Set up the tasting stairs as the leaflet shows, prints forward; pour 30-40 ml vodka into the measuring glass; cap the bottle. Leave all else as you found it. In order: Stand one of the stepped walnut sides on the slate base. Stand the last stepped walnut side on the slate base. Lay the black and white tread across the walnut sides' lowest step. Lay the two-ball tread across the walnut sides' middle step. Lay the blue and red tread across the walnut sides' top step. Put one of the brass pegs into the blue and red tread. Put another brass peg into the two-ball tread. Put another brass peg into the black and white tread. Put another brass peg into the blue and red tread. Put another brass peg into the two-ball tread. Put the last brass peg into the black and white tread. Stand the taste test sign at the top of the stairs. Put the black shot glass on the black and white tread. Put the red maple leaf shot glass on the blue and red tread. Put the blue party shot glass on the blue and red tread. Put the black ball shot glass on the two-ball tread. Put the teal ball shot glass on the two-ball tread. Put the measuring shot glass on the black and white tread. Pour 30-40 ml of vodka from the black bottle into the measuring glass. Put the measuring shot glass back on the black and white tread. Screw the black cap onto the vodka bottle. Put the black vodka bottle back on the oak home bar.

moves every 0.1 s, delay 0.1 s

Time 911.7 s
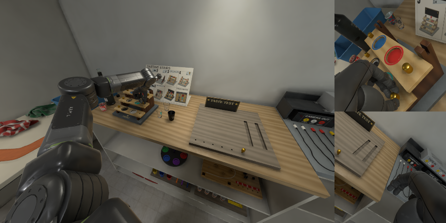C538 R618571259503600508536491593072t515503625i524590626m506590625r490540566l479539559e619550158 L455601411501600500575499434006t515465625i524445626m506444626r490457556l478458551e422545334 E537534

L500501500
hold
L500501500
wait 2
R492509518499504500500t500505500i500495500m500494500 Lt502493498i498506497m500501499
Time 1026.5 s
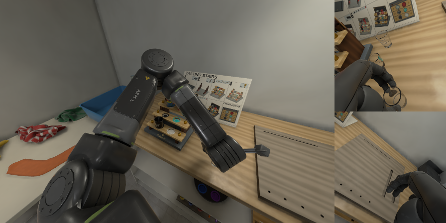C537 R621571241504600508550491586062t514509624i524585626m506585625r490540566l479539560e608550142 L548614315517599499492500400029t514476624i523432625m506432625r490457556l478458551e489527339 E546534

L499506501e500514505
L499505501t502486497m500507497
L499505500
L499503500
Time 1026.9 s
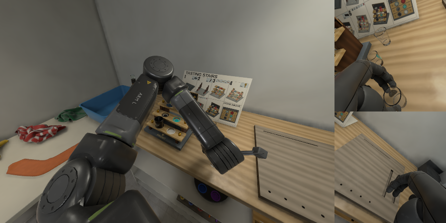C537 R621571241504600508550491586062t514509624i524585626m506585625r490540566l479539560e608550142 L548616315517599499492500400029t514476624i523432625m506433625r490457556l478458551e489532341 E546534

L499502500
L499502501
hold
hold
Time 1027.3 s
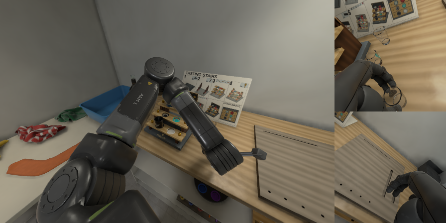C537 R621571241504600508550491586062t514509624i524585626m506585625r490540566l479539560e608550142 L548617316517599499492500400029t515476624i523432625m506433625r490457556l478458551e490533341 E546534

hold
Lt500490498i500505499m500505498
Lt500496500i500502500m500502500
Lt500501500i500499500m500499500
Lt500501500m500499500
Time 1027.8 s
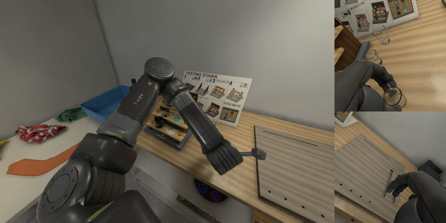C537 R621571241504600508550491586062t514509624i524585626m506585625r490540566l479539560e608550142 L548617316517599499492500400030t515477624i524432625m506433625r490457556l478458551e490533341 E546534

Lt500502500i500498500m500498500
Lt500502500i500497500m500498500
Lt500505500i500494500m500493500r500501501l500501501
Lt500506500i500493500m500491500r500500503l500501504
Li500494500r500502506l500501503
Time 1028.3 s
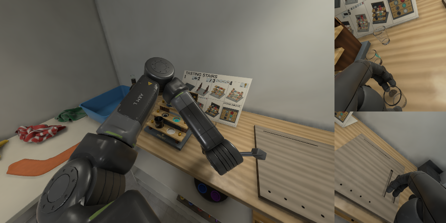C537 R621571241504600508550491586062t514509624i524585626m506585625r490540566l479539560e608550142 L548617316517599499492500400037t514480624i524427625m506429625r490457556l478459551e490533341 E546534

Lr500501503l501501505
Lt501501500r500503504l501501504
Lr500502503l501501504
hold
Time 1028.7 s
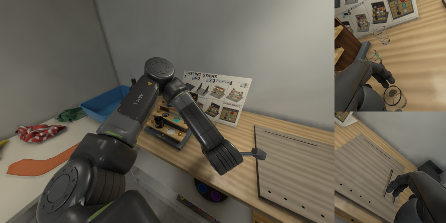C537 R621571241504600508550491586062t514509624i524585626m506585625r490540566l479539560e608550142 L548617316517599499492500400048t514485624i524422625m506422625r490459561l479460557e490533341 E546534

Lr500500502l500500502
L499499500r500500502l500500501
L499496500
L499491500r500499501
L498480501r500499501
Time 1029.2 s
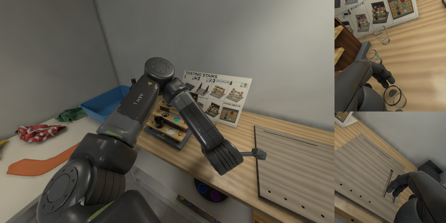C537 R621571241504600508550491586062t514509624i524585626m506585625r490540566l479539560e608550142 L548617315517599499492500400048t515485624i524422625m506421625r490461565l479461559e490533341 E546534

L498471501
L499465500
L499466500e488480495
L499478500e492485496
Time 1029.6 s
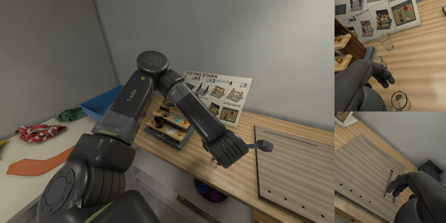C537 R621571241504600508550491586062t514509624i524585626m506585625r490540566l479539560e608550142 L547607315517599499492500400048t515485624i524422625m506421625r490460566l479461559e485527340 E546534

hold
L500499501
hold
hold
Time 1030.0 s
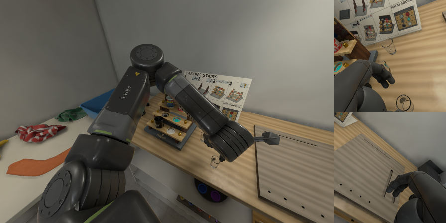C537 R621571241504600508550491586062t514509624i524585626m506585625r490540566l479539560e608550142 L547601315517599499492500400048t515485624i524422625m506421625r490460566l479461559e483524339 E546534

B500494504
B499484510
B498472518
B498462524
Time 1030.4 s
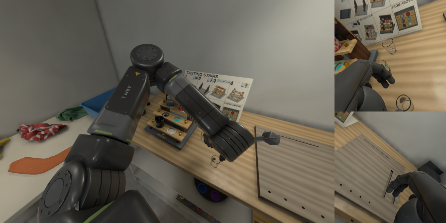C538 R622570241505600507550491586062t514509624i524585626m506585625r490540566l479539560e609550140 L548601315517598498492500400048t515485624i524422625m506421625r490460566l479461559e485524338 E546534

B498453529
B498447533
B498442537
B498442537
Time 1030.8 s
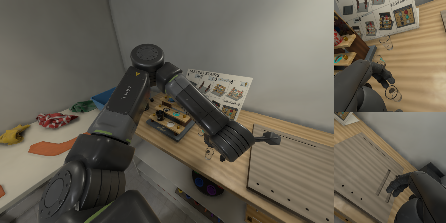C537 R622571241504600508550491586062t514509624i524585626m506585625r490540566l479539560e608550141 L548601315517598499492500400048t515485624i524422625m506421625r490460566l479461559e484524339 E546534

B498443536
B498446534
B498451531
B499459526
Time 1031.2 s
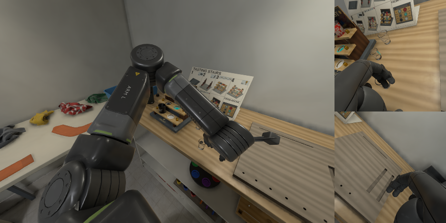C537 R621571241504600508550491586062t514509624i524585626m506585625r490540566l479539560e608550142 L547601316517599499492500400048t515485624i524422625m506421625r490460566l479461559e483524340 E546534

B499469520
B499480512
L497500503 B499491505
hold
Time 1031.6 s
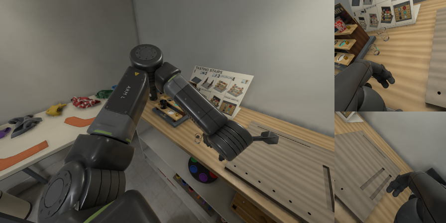C537 R621571242504600508550491586062t514509624i524585626m506585625r490540566l479539560e607550143 L547601316517599499492500400048t515485624i524422625m506421625r490460566l479461559e481524341 E546534

hold
hold
hold
hold
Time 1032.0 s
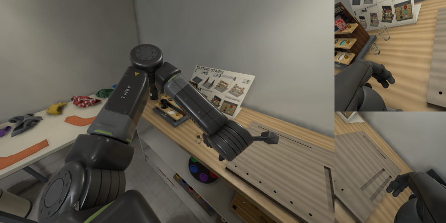C537 R621570241505600507550491586062t514509624i524585626m506585625r490540566l479539560e608550142 L547601316517598498492500400048t515485624i524422625m506421625r490460566l479461559e484524339 E546534

hold
hold
hold
L496500510501511501500
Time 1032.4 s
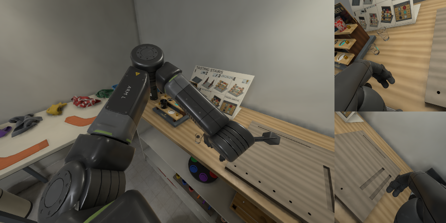C537 R621571241504600508550491586062t514509624i524585626m506585625r490540566l479539560e608550142 L547601315517599499492500400048t515485624i524422625m506421625r490460566l479461559e483524339 E546534

L494500518502521502500
L492500523503526502500
L492501523503527502500e452508510
R499499500 L493501522502527502500e454509506
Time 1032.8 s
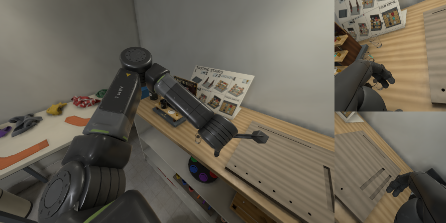C537 R621571241504600508550491586062t514509624i524585626m506585625r490540566l479539560e608550142 L546601321514599497469502405048t515485624i524422625m506421625r490460566l479461559e472526343 E546534

L493500521502526502500
L493500522503527502500
L493500522503527502500e459522502
L493501522503526502500e463522501
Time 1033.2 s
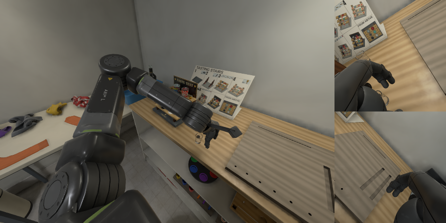C537 R621571241504600508550491586062t514509624i524585626m506585625r490540566l479539560e608550142 L543602330509599496435503424048t515485624i524422625m506421625r490460566l479461559e453531344 E546534

L493501522503526502500e469520499
L493501522503527503500e476516498
L494501522502527503500e483512498
L494500522502527502500
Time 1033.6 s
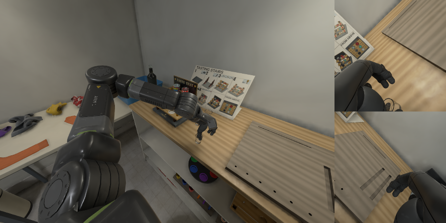C537 R622571241504600508550491586062t514509624i524585626m506585625r490540566l479539560e608550141 L541603338505600497414503450048t515485624i524422625m506421625r490460566l479461559e440539344 E546534

L494501521503526502500
L495508517503521501500
L496513512502515501500
L497510506501509501500
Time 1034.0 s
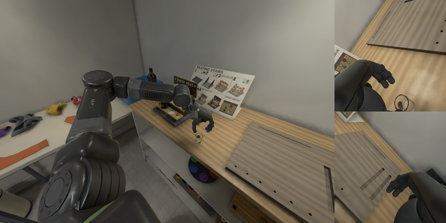C537 R621571241504600508550491586062t514509624i524585626m506585625r490540566l479539560e608550141 L538604347501600499401501488048t515485624i524422625m506421625r490460566l479461559e437542344 E546534

L499503502
hold
hold
hold
hold
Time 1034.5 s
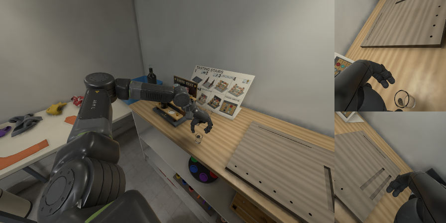C537 R621571241504600508550491586062t514509624i524585626m506585625r490540566l479539560e608550142 L537607349500600500400500496048t515485624i524422625m506421625r490460566l479461559e437544344 E546534

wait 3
L501509500
L501518500
L501520500
L500515500
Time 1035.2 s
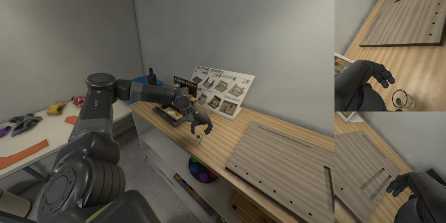C537 R621571241504600508550491586062t514509624i524585626m506585625r490540566l479539560e608550142 L538609349500600500400500496048t515485624i524422625m506421625r490460566l479461559e438545345 E546534

L500513500
L499510500e503501501
L499506500e501497500
Le501499500
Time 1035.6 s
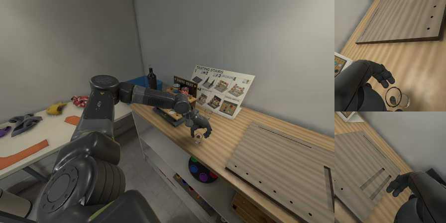C537 R622571241504600508550491586062t514509624i524585626m506585625r490540566l479539560e608550141 L538617349500600500400500496048t515485624i524422625m506421625r490460566l479461559e439547345 E546534

hold
hold
Lt500497500i500503500m500503500
Lt500495500i500505500m500505500
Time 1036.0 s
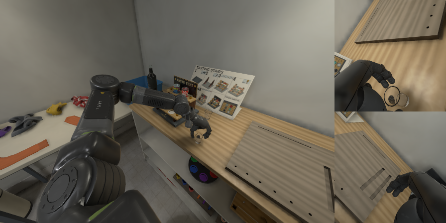C537 R621571241504600508550491586062t514509624i524585626m506585625r490540566l479539560e608550141 L538617349500600500400500496048t515485624i524422625m506421625r490460566l479461559e439546345 E546534

Lt500495500
Lt500495500i500505500m500505500
Lt500496500i500505500m500505500
Lt500496500m500505500
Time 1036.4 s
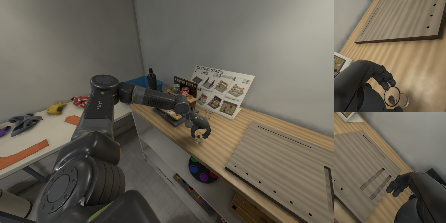C537 R621571241504600508550491586062t514509624i524585626m506585625r490540566l479539560e608550141 L538617349500600500400500496037t515480624i524428625m506427625r490460566l479461559e439546345 E546534

Lt500496500i500504500m500505500
Lt499500500i500500501m500505500
Lt500496499i500501499m500501499
Lt500490498i499504499m500503499r500500498l500500498
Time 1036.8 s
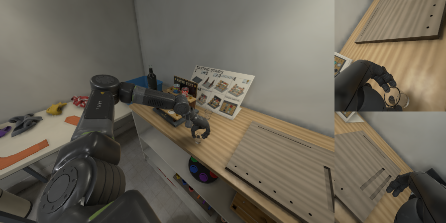C537 R621571241504600508550491586062t514509624i524585626m506585625r490540566l479539560e608550142 L538617349500600500400500496033t515479625i524430626m506432626r490460566l479461559e439546345 E546534

L500498500t501488497m500503498r500500497l501500497
L500490500t501492499
L499480501500499500500t501491498i500505499r500500497l501499497
L496472508500495500500m500505499r500500497
